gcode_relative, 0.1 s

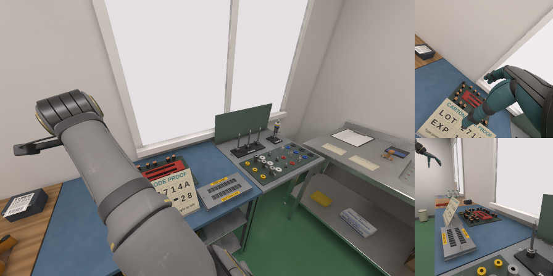R 450 246 491, 20 12 -97, 98 3 20, 81, tips 13 -10 103, 18 89 104, 3 90 105. Base. Head -26 31. Camera 19 120 743, 77 -38 -52, -45 -90 0

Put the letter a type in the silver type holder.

G91 G1 X14.7 Y-26.8 Z-1.8 A1.5 B0.8 C-0.4 S80.6
